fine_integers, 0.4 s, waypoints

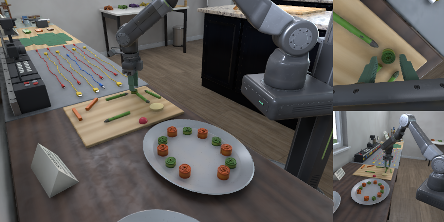R 634 -198 45, 0 0 -100, -35 -94 0, 42. Camera 631 793 461, -12 -87 -49, -99 15 -2
63428,-19815,4496,30910,-5512,-55,4219

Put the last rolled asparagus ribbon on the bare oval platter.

63384,-19800,2742,30913,-5505,-34,4219
